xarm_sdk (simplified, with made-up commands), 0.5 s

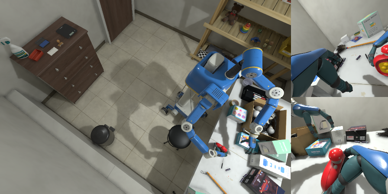R 488 -335 64, -7 77 -64, 100 9 0, 96, tips 15 -24 117, 21 104 123, 4 104 126. L 601 -218 169, 10 -31 -95, -69 66 -29, 85, tips 15 3 124, 21 -97 125, 4 -97 125. Base. Camera -11 -936 1531, -26 28 -92, 70 71 2
right.set_servo_cartesian([488.4, -335.5, 64.0, 179.6, -50.5, 95.6])
right.set_gripper_position(850)
right.move_thumb(15.4, -24.1, 117.0)
right.move_index(21.3, 104.0, 123.5)
right.move_middle(4.1, 104.3, 125.8)
left.set_servo_cartesian([600.8, -217.9, 168.9, -163.0, -8.5, -136.1])
left.set_gripper_position(752)
left.move_thumb(15.2, 3.1, 124.3)
left.move_index(21.1, -96.5, 125.4)
left.move_middle(3.7, -97.0, 125.3)
base.move(0.0, 0.0, 0.0)

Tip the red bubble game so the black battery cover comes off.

right.set_servo_cartesian([488.8, -339.7, 60.3, 180.4, -66.3, 93.7])
right.move_thumb(14.5, -12.6, 120.5)
right.move_index(20.4, 88.3, 126.4)
right.move_middle(4.5, 93.0, 127.2)
left.set_servo_cartesian([600.7, -217.8, 169.0, -163.0, -8.5, -136.1])
